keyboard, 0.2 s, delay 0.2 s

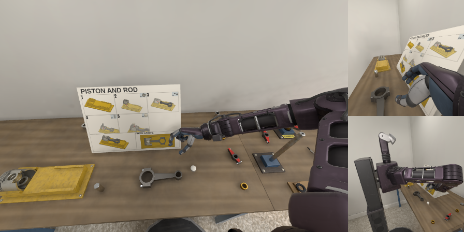R 8 446 259, -58 66 -48, -76 -23 61, 36, tips 13 15 105, 20 63 105, 5 64 105, -9 33 55, -18 33 50. Base. Camera 565, 0 72 69, 100 0 0

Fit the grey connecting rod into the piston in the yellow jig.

> a6 f1 s5 i2 q8
